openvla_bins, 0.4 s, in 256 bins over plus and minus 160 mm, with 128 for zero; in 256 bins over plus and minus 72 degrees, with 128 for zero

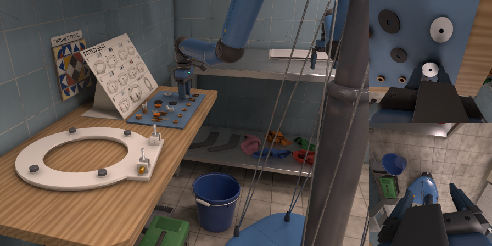R 663 -270 1497, 2 91 42, 100 -1 -1, 94. L 0 -125 1418, 2 91 42, 42 -39 82, 40. Base. Camera 509, -2 -91 -42

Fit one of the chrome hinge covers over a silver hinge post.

128 128 128 128 128 128 255 120 124 81 128 128 128 82 128 128 128
